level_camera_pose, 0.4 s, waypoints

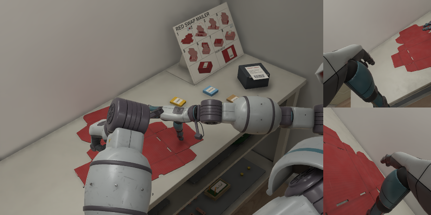R 0 1090 1313, -33 87 37, -87 -43 23, 119, tips 22 -31 145, 34 159 137, 6 168 143. L -145 818 849, 0 100 0, 71 0 -70, 85, tips 21 14 152, 22 -129 153, 8 -54 93. Base. Camera 1154, 0 60 80, 100 0 0
R500773578467587537413457523119t500500500i500500500m500500500 L464704462500600500571500430085t500500500i500500500m500500500 B500500500

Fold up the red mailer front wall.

R509772580486598516424479561119t500499500 Li499500500
